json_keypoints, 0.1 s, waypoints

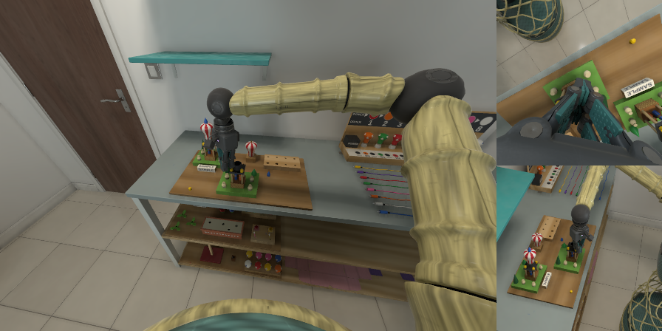R 639 86 157, 0 0 -100, 79 61 0, 0. Camera 136 1 555, 78 1 -62, 1 -100 0
{"arm": {"points": [639.4, 85.9, 276.9, 631.4, 80.1, 156.9, 647.2, 92.4, 156.9]}}

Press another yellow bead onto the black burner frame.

{"arm": {"points": [639.5, 86.8, 267.4, 631.5, 80.5, 147.4, 647.5, 92.8, 147.4]}}
